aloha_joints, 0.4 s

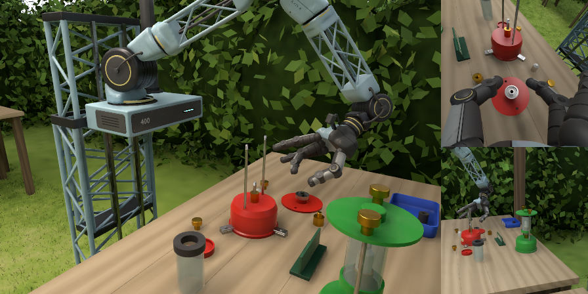R joints -17 56 10 88 -34 87 -111, 626 106 93, -42 -68 -60, -88 46 9, 47, tips 0 -36 176, 30 125 157, 0 34 178, -30 124 157. Torso joints 569. Camera 876 -686 426, -53 79 -31, 83 56 0
[-0.290, 0.977, 0.174, 1.541, -0.585, 1.525, -1.945, 0.31, 0.000, -0.036, 0.176, 0.030, 0.125, 0.157, 0.000, 0.034, 0.178, -0.030, 0.124, 0.157, 0.569]

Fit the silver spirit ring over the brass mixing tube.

[-0.296, 1.030, 0.172, 1.520, -0.592, 1.491, -1.927, 0.31, 0.000, -0.036, 0.176, 0.030, 0.125, 0.157, 0.000, 0.034, 0.178, -0.030, 0.125, 0.157, 0.569]
